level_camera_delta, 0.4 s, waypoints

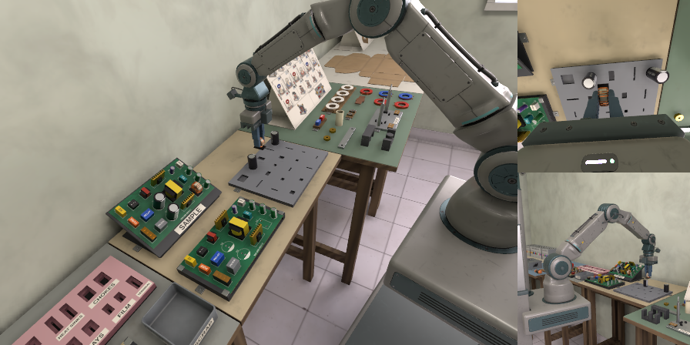R -43 497 780, 0 100 0, 51 0 86, 16. Base. Camera 1398, -6 63 78, 100 9 0

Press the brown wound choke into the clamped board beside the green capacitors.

R503498345500500500485 B500500500
